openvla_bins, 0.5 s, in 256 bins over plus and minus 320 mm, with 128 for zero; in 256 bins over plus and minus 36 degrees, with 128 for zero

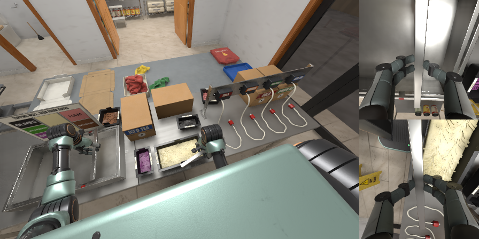R 132 187 695, 0 55 83, -53 -71 47, 14, tips 0 -16 144, 12 15 145, -12 15 145. L -510 185 713, -1 55 83, 96 -23 16, 14, tips 0 16 145, 12 -16 146, -12 -15 146. Base. Camera 1689, 0 -55 -83

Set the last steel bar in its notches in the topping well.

128 128 128 128 128 128 0 128 128 128 128 128 128 128 128 128 109 133 127 128 129 127 1 128 128 128 128 128 128 128 128 128 128 128 128
